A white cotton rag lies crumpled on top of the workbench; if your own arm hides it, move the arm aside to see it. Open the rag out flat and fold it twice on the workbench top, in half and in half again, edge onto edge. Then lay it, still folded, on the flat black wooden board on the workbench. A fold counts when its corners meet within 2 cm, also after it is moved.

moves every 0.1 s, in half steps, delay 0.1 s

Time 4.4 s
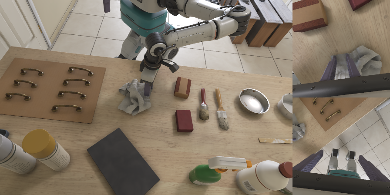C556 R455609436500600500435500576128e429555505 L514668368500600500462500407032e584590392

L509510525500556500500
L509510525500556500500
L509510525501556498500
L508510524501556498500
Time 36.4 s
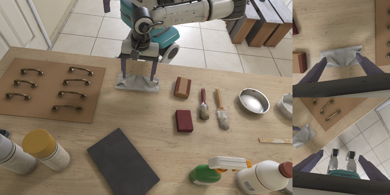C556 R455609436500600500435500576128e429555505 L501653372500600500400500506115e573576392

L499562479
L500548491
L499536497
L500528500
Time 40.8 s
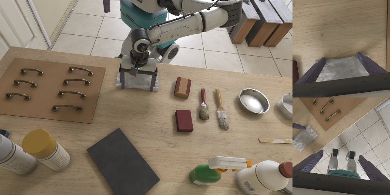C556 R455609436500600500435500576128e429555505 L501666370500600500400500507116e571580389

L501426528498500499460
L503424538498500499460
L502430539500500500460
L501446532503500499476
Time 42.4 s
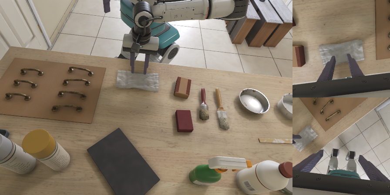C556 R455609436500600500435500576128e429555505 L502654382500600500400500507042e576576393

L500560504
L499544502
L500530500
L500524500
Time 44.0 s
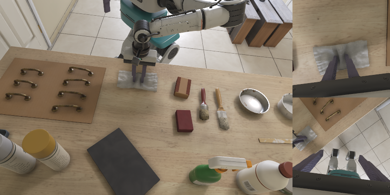C556 R455609436500600500435500576128e429555505 L502668383499600500400499507023e574581390

L500508500500500500495
hold
L502508501500500500495
hold
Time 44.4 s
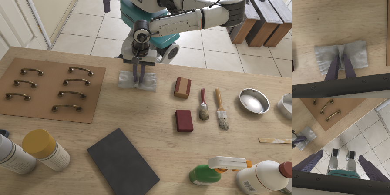C556 R455609436500600500435500576128e429555505 L502668383500600499400500507014e574580390

L502508501502500501496
hold
L503508499501498498497
hold
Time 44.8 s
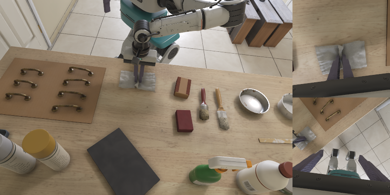C556 R455609436500600500435500576128e429555505 L502668383499600500400499507005e574581390

L503508499501500498497
hold
L504508500
hold
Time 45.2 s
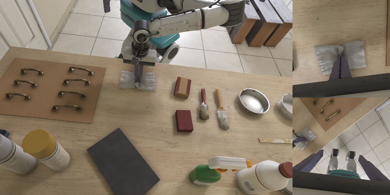C556 R455609436500600500435500576128e429555505 L502668383500600500400500507003e574580390

hold
L504508500500500500504
hold
hold
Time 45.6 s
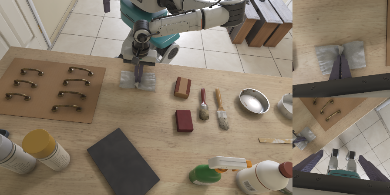C556 R455609436500600500435500576128e429555505 L502668383499600500400499507003e574581390

hold
hold
hold
hold
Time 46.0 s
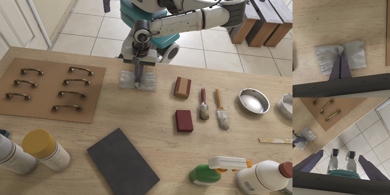C556 R455609436500600500435500576128e429555505 L502668383499600500400499507003e574581391

L503484495
L502458488
L498434478
L499426472
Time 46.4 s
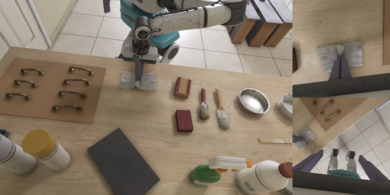C556 R455609436500600500435500576128e429555505 L502662381499600500400499507003e575580391

L497424458
L495426444500498500500
L496440439497486501500
L497460440493470505500
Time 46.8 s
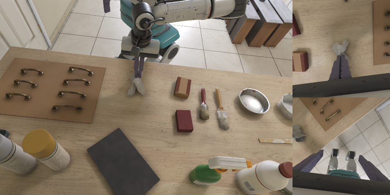C556 R455609436500600500435500576128e429555505 L501645371499600500400499505003e574575393

L497478449490454511500
L497490458489442512500
L496496460486436513500
L496500460486436513500
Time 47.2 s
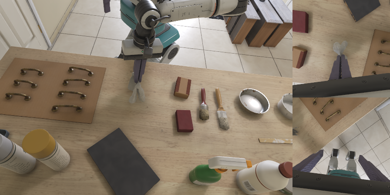C556 R455609436500600500435500576128e429555505 L500641360493599492406491468003e574573394

L497502458486436513500
L497502458486436513500
L498500461486436513500
L498500461488436514500
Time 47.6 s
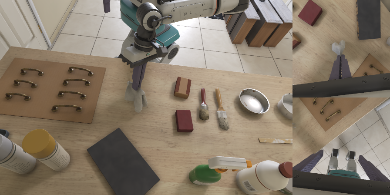C556 R455609436500600500435500576128e429555505 L499641351491597477433477429003e575572395

L496500460487436516500
L498502461485436515500
L498508474482444513500e477472510
L499516493476454512500
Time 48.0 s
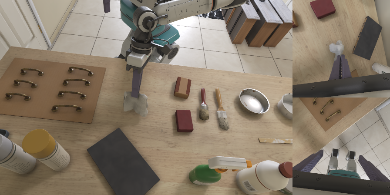C556 R455609436500600500435500576128e429555505 L499642343494593464476463410003e571568396

L502526522468472510500
L504538549463490506500
L502544562473500504500
L502544562486500502500
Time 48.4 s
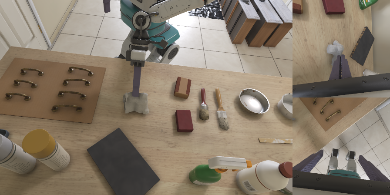C556 R455609436500600500435500576128e429555505 L499649349496581442494441419003e569562400

L504546558
L504546558
L503542556504500500500e482512482
L504536549505500498500e492526476
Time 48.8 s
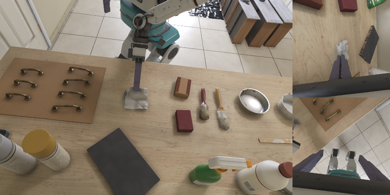C556 R455609436500600500435500576128e429555505 L500658362496579439494438421003e564561399

L502530544508500497500e490522479
L501524537508500497519e486508488
L501514523e488502496
Le496502498
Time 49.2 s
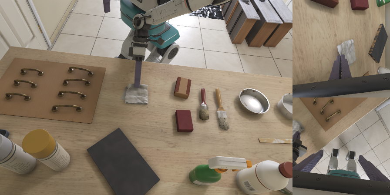C556 R455609436500600500435500576128e429554505 L501664371497582442493442419003e561564395

hold
hold
L500500500501500498500
hold
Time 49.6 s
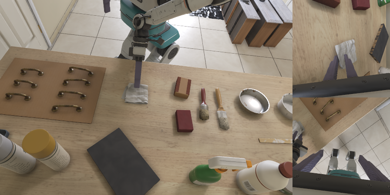C556 R455609436500600500435500576128e429554505 L501665372498582443493443418022e561565395

hold
L500484513504500500500
L501466523513500500504
L502452513528498499500
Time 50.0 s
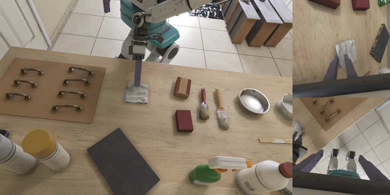C556 R455609436500600500435500576128e429555505 L501662373498584445492445417022e561564396

L502448496544498498511
L498448481557498498500e545534496
L498452474560500497503
L499464477550502499500
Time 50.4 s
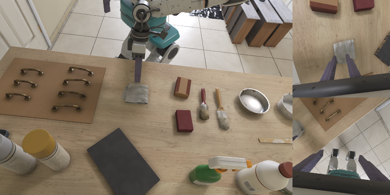C556 R455609436500600500435500576128e429555505 L501651372500597478493478403036e573567398

L498474483536500501500
L498486490518500500500
hold
hold
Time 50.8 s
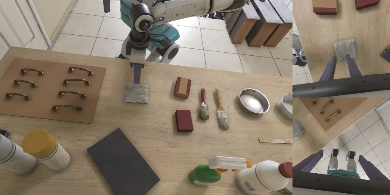C556 R455609436500600500435500576128e429555505 L500646369500600500492500400036e571570395

hold
L495512479
L486524457500498500500
L478534439500496500500
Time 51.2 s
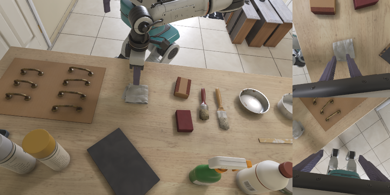C556 R455609436500600500435500576128e429555505 L500647366500600500493500400036e569570394

L472540427500496500500
L472544424
L476548429497496501500
L484550453
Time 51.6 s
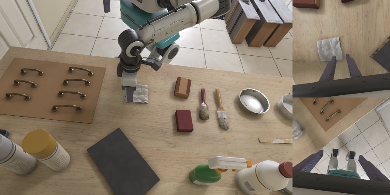C556 R455609436500600500435500576128e429555505 L494657350501600501495501400036e557572389

L490552479
L497542494499500502500
L498528499
L496518503500504500500
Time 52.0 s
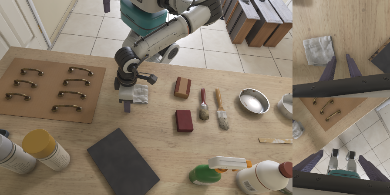C556 R455609436500600500435500576128e429555505 L492667346500600500496500400036e552577386

L494512503500508500500
L489510508500512500500
L486510509500514500500
L484510510500514500500
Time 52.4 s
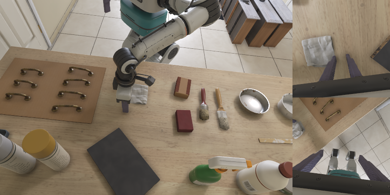C556 R455609436500600500435500576128e429555505 L490668347500600500489500401036e550578385

L483510511500516500500
L483508511500516500500
L486508511500514500500
L490510506
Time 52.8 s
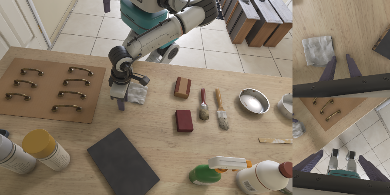C556 R455609436500600500435500576128e429555505 L486668349500600500478501403036e548578385

hold
hold
hold
L500492500497500501500
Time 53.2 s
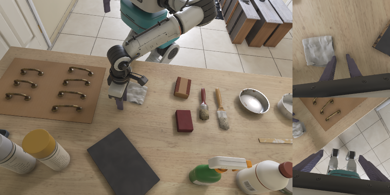C556 R455609436500600500435500576128e429555505 L486668349500600501476501403036e547578385

L504476502497500501493
L511466510
L518466521500500500488
L520472522
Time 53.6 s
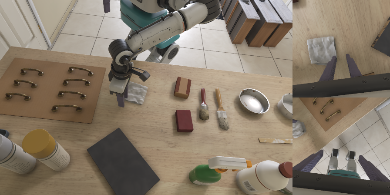C556 R455609436500600500435500576128e429555505 L487662351500600499476499403036e550576386

L518480518
L510490512
hold
hold
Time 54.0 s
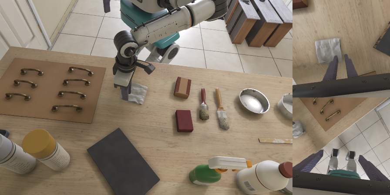C556 R455609436500600500435500576128e429555505 L490659354500600500476500403024e555574388

hold
hold
L500500500
hold
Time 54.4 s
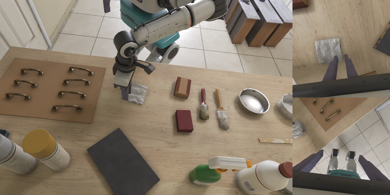C556 R455609436500600500435500576128e429555505 L490659354500600500476500403024e555574388

hold
L499508502511502497500
L498516504521504495500
L498532504515502497500
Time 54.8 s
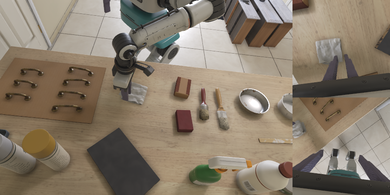C556 R455609436500600500435500576128e429555505 L490660355502600505475505403024e554574387

L499540502
L500536500
L500528500
L500516500
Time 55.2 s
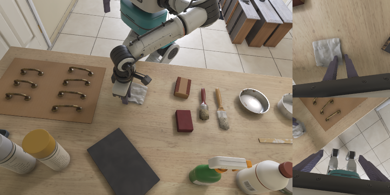C556 R455609436500600500435500576128e429555505 L490668355503599510474510404024e550578385

hold
L500508500502500501494
hold
hold
